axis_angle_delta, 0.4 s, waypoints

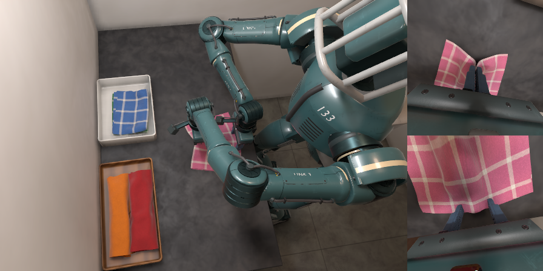R 259 -61 15, 6 0 -100, 1 -100 0, 56. L 400 -62 71, -5 0 -100, 0 -100 0, 4. Camera 511 372 1063, -12 -40 -91, -99 15 6

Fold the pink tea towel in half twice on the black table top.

right position: 0.1 -0.2 0.6; gripper: 6.5
left position: 0.0 0.0 0.0; gripper: 0.0
